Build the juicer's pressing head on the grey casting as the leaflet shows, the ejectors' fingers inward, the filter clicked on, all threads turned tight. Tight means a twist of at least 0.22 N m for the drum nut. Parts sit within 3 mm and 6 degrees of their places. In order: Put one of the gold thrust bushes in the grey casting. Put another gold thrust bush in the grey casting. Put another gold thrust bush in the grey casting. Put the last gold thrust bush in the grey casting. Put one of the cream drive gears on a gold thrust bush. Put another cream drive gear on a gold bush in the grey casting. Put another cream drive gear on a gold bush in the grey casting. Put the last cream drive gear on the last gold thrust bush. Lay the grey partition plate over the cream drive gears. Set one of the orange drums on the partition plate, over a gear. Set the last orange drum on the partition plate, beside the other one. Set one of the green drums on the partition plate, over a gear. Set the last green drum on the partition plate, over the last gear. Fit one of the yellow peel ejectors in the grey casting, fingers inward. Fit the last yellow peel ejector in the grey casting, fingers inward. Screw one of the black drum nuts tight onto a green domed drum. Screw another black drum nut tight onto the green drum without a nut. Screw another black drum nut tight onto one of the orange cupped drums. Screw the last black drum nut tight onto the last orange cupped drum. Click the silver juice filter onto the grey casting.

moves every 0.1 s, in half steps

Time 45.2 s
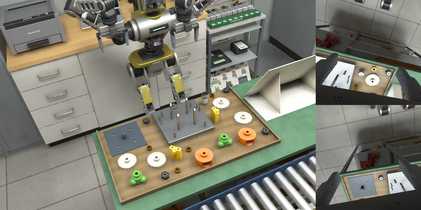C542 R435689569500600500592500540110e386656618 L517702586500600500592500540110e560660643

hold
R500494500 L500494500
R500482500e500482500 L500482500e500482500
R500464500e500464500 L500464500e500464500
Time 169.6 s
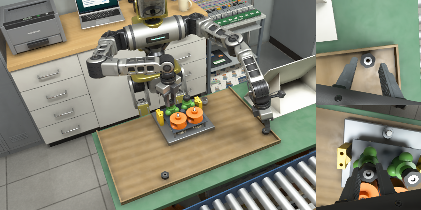C542 R495736516500600500573500569029e423681522 L597754489524597501503500400041e573692560

R500500500500546500500
R500500500500594500500e503484503
R500500500500610500500
R500500500500610500500
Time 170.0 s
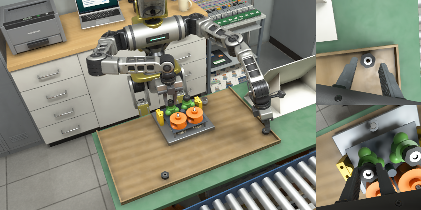C542 R495736516500600500599500511029e423679522 L597754489524597501503500400041e573692560

R500500500500612500500
R500500500500612500500
R500500500500612500500
R498500500500612500500e501482504
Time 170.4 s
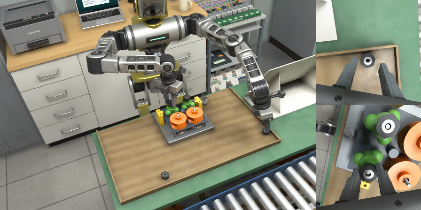C542 R495736516500600500574500433029e423677523 L597754489524597501503500400041e573692560

R498500500500612500500
R498502500500612500500
R498502500500612500500
R498502500500612500500e501482506
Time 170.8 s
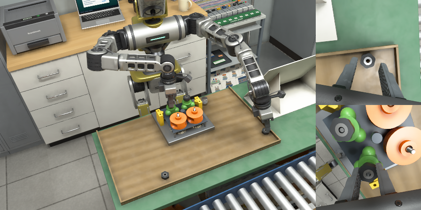C542 R495736516500600500500500400029e424674523 L597754489524597501503500400041e573692560

R498502500500612500500
R498502500500610500500
R498502500500610500500e502480508
R499502502500612500500
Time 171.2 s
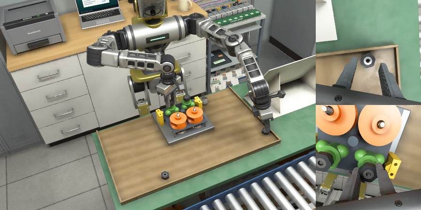C542 R495736516500600500426500433029e424670525 L597754489524597501503500400041e573692560

R499502502500612500500
R499502502500612500500
R499502502500612500500
R499502502500610500500e507474511
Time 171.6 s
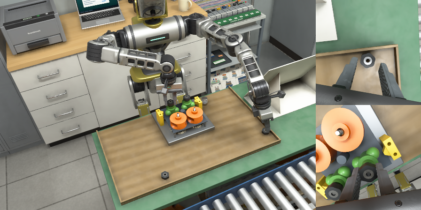C542 R495736516500600500401500510029e425666526 L597754489524597501503500400041e573692560

R499502502500610500500
R499502502500612500500
R500502502500612500500
R500502502500608500500
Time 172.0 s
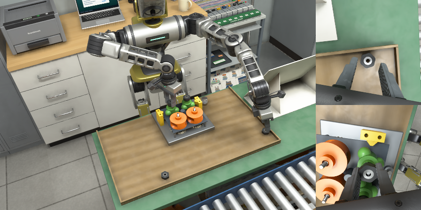C542 R495736516500600500440500580029e427660529 L597754489524597501503500400041e573692560

R500502502500588500500
R500502502500564500500
R500502502500536500500
R500502502500512500511
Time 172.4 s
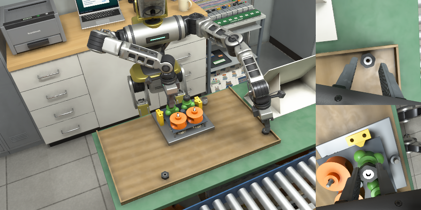C542 R495736516500600500477500597030e428657531 L597754489524597501503500400041e573692560

hold
R500500500
hold
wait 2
R500500498500454500500e497506497
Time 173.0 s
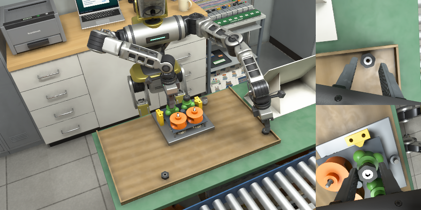C542 R495736516500600500473500596040e428657531 L597754489524597501503500400041e573692560

R500500500500408500500
R500500500500390500500
R500500500500388500500
R500500500500388500500
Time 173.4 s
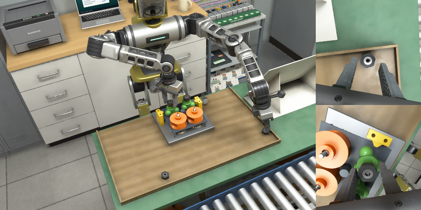C542 R495736516500600500411500546040e426662528 L597754489524597501503500400041e573692560

R500500500500390500500
R500500500500390500500
R500500500500388500500e496518493
R502500500500388500500
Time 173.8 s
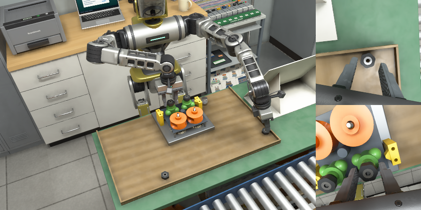C542 R495736516500600500406500465040e425667526 L597754489524597501503500400041e573692560

R500500500500388500500
R500500500500388500500
R500500500500390500500
R500502500500390500500e497514495
